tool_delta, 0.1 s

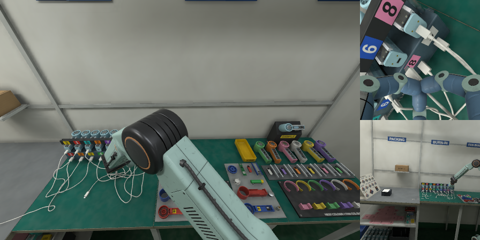R -239 626 513, 6 72 69, 8 68 -73, 0, tips 0 -6 131, 8 4 132, -8 4 132. Base. Camera 731, 0 59 81, 100 0 0

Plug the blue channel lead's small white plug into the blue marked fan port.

R501490513501499497499t500505497i491496493m509495493 B500500500
